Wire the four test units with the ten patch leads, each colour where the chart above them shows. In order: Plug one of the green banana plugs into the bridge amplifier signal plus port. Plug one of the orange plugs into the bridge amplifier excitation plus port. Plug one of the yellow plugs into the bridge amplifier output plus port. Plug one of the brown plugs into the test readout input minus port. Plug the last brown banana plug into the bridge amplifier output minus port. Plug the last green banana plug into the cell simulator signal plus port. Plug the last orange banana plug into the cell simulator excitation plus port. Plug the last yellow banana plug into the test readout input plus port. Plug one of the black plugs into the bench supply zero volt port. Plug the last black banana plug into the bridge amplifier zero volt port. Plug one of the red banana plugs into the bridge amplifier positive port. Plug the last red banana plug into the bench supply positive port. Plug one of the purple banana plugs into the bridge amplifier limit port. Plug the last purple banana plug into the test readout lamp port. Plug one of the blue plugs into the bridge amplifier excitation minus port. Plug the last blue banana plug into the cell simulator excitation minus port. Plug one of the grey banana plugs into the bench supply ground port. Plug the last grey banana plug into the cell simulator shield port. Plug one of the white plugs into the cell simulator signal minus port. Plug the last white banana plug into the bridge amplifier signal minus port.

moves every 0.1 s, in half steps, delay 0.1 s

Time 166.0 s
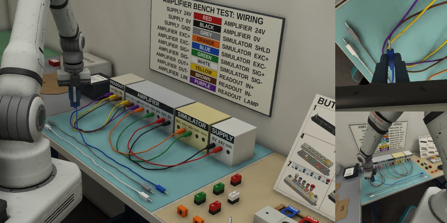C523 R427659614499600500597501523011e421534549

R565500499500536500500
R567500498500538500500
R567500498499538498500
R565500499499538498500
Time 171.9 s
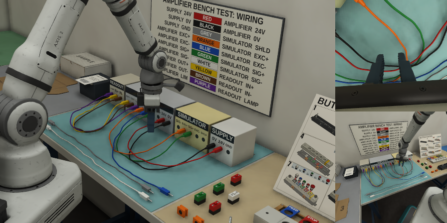C523 R493659565500600500499500400024e451527523

R519500408498536501500
R522500409500536500500
R521500407499536498500
R518500406497536499500
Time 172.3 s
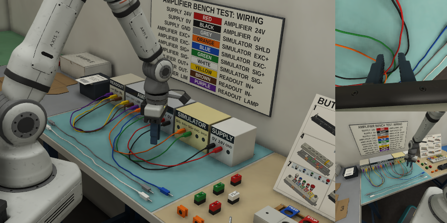C523 R498659545500600501472501404024e452524513

R519502408498536501500
R520508409500536500500
R520514409500536500500
R518522415497534499500
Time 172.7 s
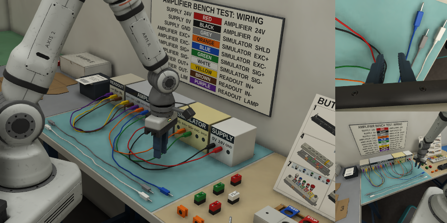C523 R501660524500600501446500416024e455524504

R515530427497530499500
R511530451500522500500
R506522471500512500500
R503512488
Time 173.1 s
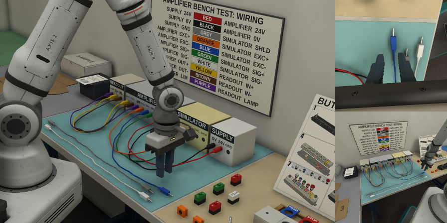C523 R504666510500600501431500428024e461526500

hold
hold
R500498500
hold
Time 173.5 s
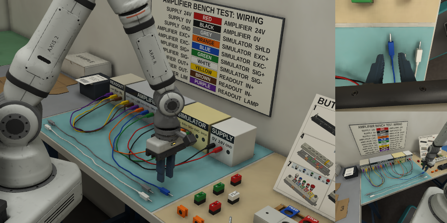C523 R504667509500600500430500428024e461526500

hold
R500512500500502500500
R500526500
R502536499500502500500
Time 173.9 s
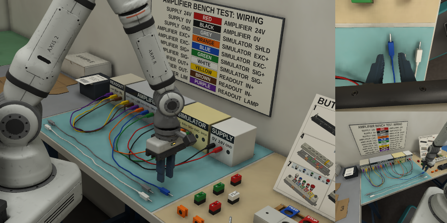C523 R504669509500600500430500429024e464528500

R502538499500502500500
R499534498
R500526500
R500514500
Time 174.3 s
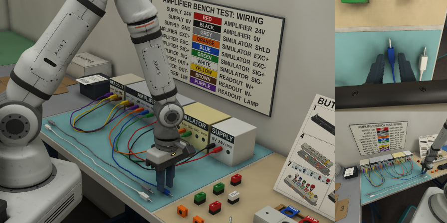C523 R504677509500600500429500429024e470532502

hold
hold
R498498501500500500476
hold
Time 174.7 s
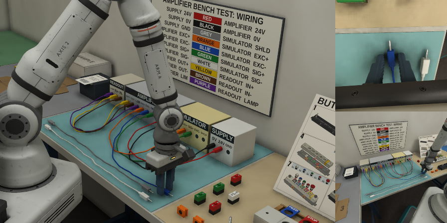C523 R504678509500600500429500429024e471532502

R500500500
hold
hold
hold
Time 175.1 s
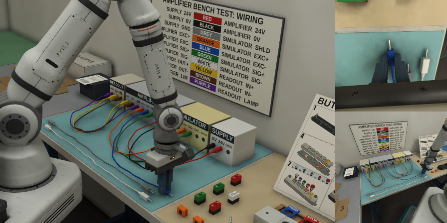C523 R504678509500600500429500429011e471532502

R500484500
R500468500
R500452500500490500500
R501444502500478500500
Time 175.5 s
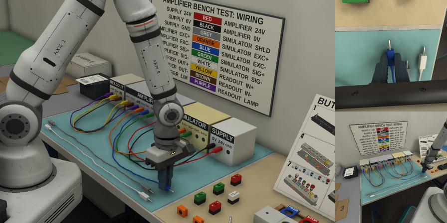C523 R504671509500600500431500427011e465528501

R503442512500470500500
R505450526500466500500
R508464541500464500500
R511478552500464500500
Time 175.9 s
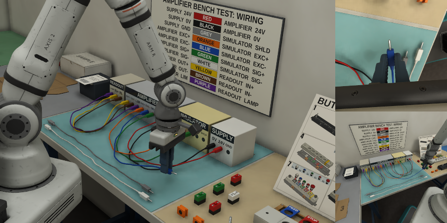C523 R506661515500600500451500413011e456524501

R512488556500464500500
R513494558500464500500
R511498559500464500500
R512500560500464500500
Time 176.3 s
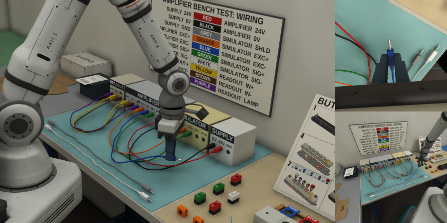C523 R508659527500600500477500403011e457525507

R512500560501464502500
R513500558501464502500
R513500558500464500500
R511500559502464499500
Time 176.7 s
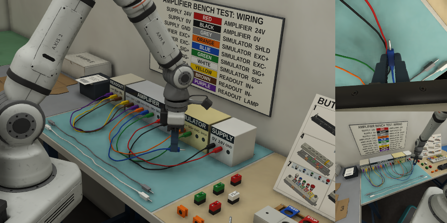C523 R511659538500600499501499400011e459527511

R511500559502464499500
R513500558500464500500
R516502559500464500500
R516504559500464500500
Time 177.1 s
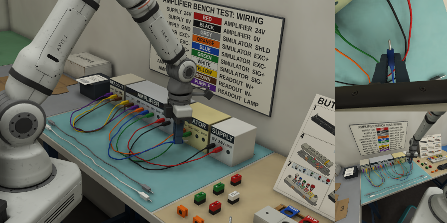C523 R514659553500600499531499405011e462531520

R517508556500464500500
R520514553500464500500
R524524548503464501500
R525530541502466499500
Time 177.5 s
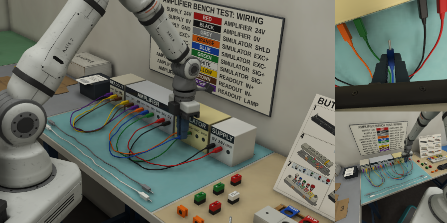C523 R518662564500600499553499415011e464535525

R522526529500476500500
R516520517500488500500
R510512507
hold
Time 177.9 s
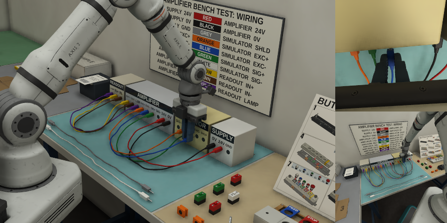C523 R523667569500600499566500425011e470542531

hold
hold
R502498504
R505496506
R511498510
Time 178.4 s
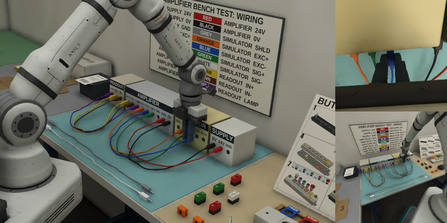C523 R523667569500600500565500424011e470542531

R514500511
R515500513
R516498515
R519500518
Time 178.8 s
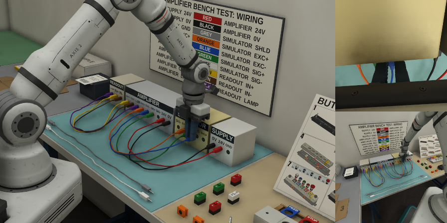C523 R526667572499600499565500424011e472545532

R523500520
R522500519
hold
R508500507
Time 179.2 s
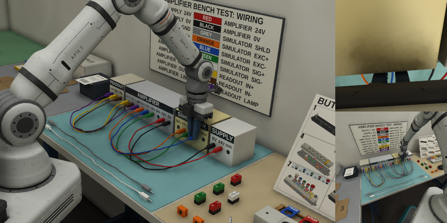C523 R527667573498600498566500424011e473546533

R500500500505500496500
R499500498
hold
hold
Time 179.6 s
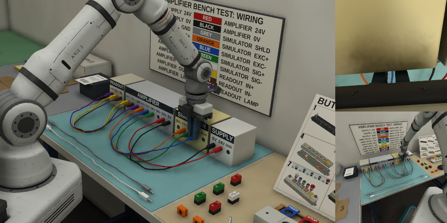C523 R527667573500600500566500425011e472545532

R497498499500500500510
R497498499500500500509
hold
hold
hold
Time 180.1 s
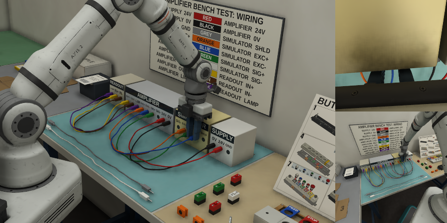C523 R527667573500600500566500424020e472545532

hold
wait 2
R496486495
R491470489500502500500
R483464477500510500500
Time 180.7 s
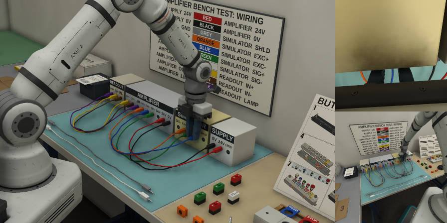C523 R526665572500600500565500424020e470542531

R477470464500522500504
R473482455500530500500
R471490452500536500500
R471494452500538500500
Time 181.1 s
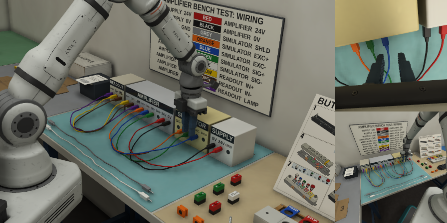C523 R521660565500600500551500414024e465536525

R473498451500536500500
R472500449498536501500
R472500449498538501500
R473498451500538500500
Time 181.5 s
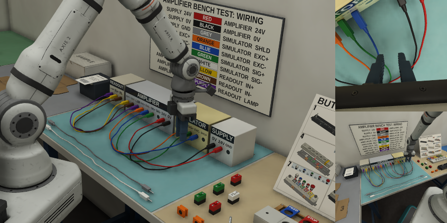C523 R515659554500600500525500403024e461531519

R471500452500536500500
R473500451500536500500
R473500451500538500500
R473500451500538500500
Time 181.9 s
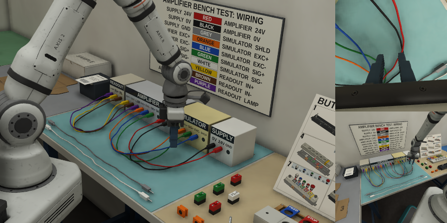C523 R509659543500600500497500400024e457527513

R471500452500536500500
R471500452500536500500
R472502449498538501500
R472504449498538501500
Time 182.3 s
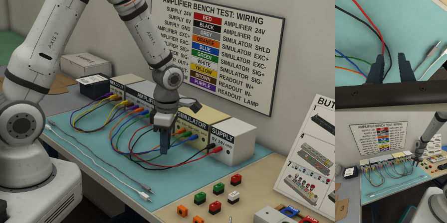C523 R503659534500600500472501404024e454524509

R473506451500536500500
R474510453500536500500
R472514453500536500500
R475520454500536500500
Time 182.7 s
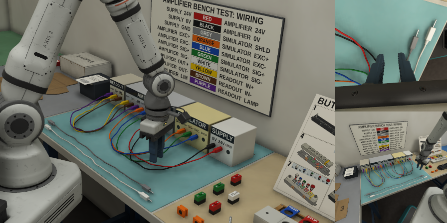C523 R496661522500600500443500418024e452522504

R476524458500536500500
R481524467498528501500
R487520477498516501500
R492512488500508500500
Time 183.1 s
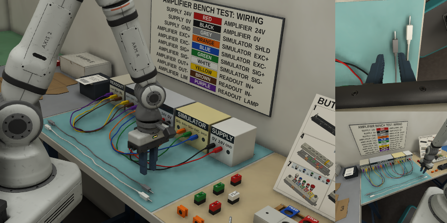C523 R492666514500600500426500433024e454523502

hold
hold
hold
R501512502
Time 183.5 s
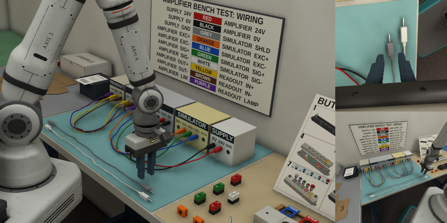C523 R491667513500600500424500435024e455523501

R500526500
R502536499
R500538500500498500500
R500534500
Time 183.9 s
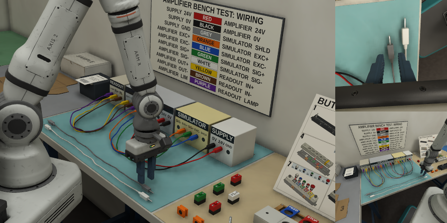C523 R491673513500600500425500434024e462527504

R500526500
R500514500
hold
hold
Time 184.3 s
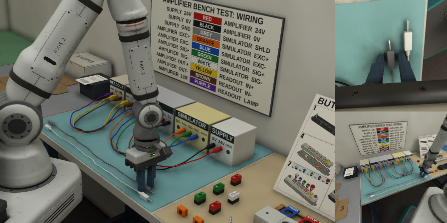C523 R491678513500600500425500434024e466530505

R500498500500500500476
hold
R500500500
hold
hold
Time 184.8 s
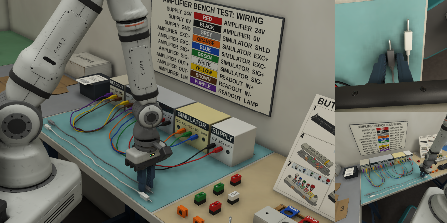C523 R491678513500600500425500434013e466529505

hold
hold
hold
R500484500
R500464500500498500500
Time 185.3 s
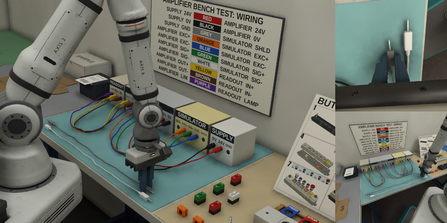C523 R491677513500600500425500434011e464529505

R503440497500488500500
R508426490500476500500
R526432470500468500500
R544450451498464501500
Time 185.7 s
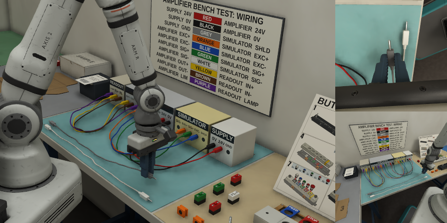C523 R494662510501600500436501423011e451521499

R558472438498462501500
R563490436500462500500
R566498437500462500500
R568498442498462501500
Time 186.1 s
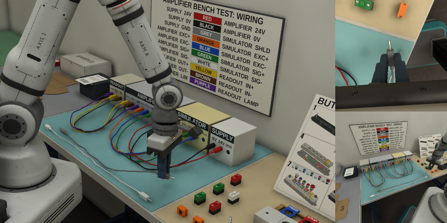C523 R507659496500600501461501408011e455522492

R575498461497462499500
R580500487499462498500
R573500524500462500500
R559500557500462500500
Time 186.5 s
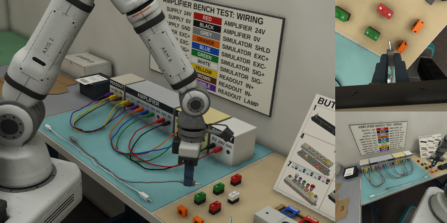C523 R523659493499600500489500401011e464527491

R543500579499462498500
R531500587499462498500
R527500587502462499500
R524502586503462501500
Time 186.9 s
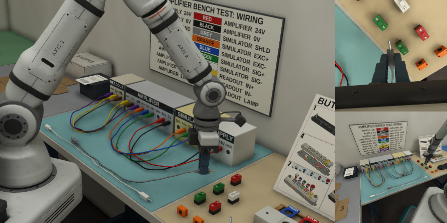C523 R530659508500600499514499401011e468530497

R525502588500462500500
R525502588500462500500
R528506586502462499500
R530512581502462499500
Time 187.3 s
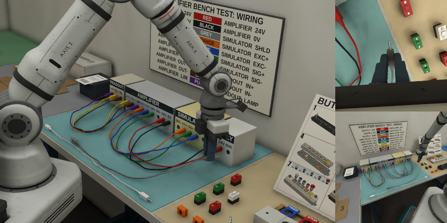C523 R537660529500600499545500411011e473536509

R535524572500464500500
R534532559500468500500
R529532539502478499500
R521524521502490499500
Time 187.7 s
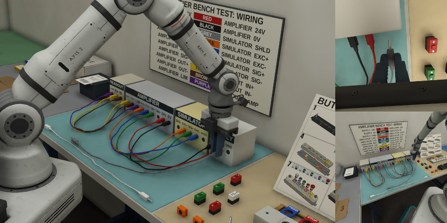C523 R543665542500600499564500423011e479542515

R510512508
hold
R499498498500500500500
hold
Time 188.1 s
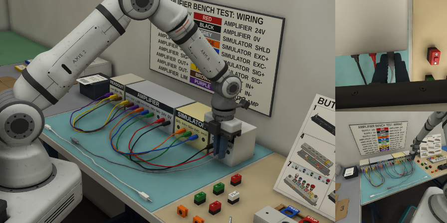C523 R545667543500600500566500425011e481546517

R500500500
hold
R503500501
R506498504
R510498508
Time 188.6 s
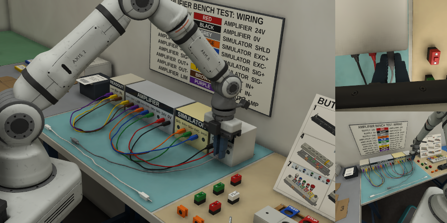C523 R546667544500600500566500425011e482546517

R512500512
R513500514
R516500515
R522500519
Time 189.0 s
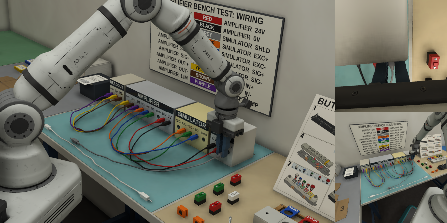C523 R548667546499600499565500424011e483548519

R523500520
R523500520
hold
R508500507
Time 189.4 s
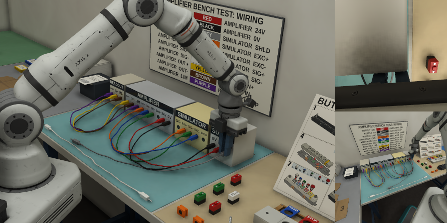C523 R550667547498600498566500425011e485550520

R500500500
R497500499
hold
hold
